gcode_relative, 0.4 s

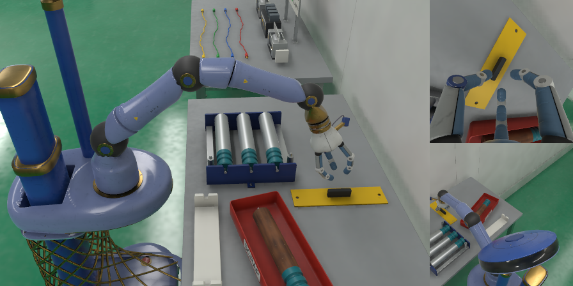R 728 -110 99, 38 -18 -91, 1 -98 20, 38, tips 0 -27 147, 23 13 147, -23 14 147. Base. Camera 350 -1030 913, 2 80 -60, 100 -4 -2

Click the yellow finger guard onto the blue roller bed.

G91 G1 X11.7 Y-10.5 Z-7.0 A1.1 B0.3 C-4.1 S38.0
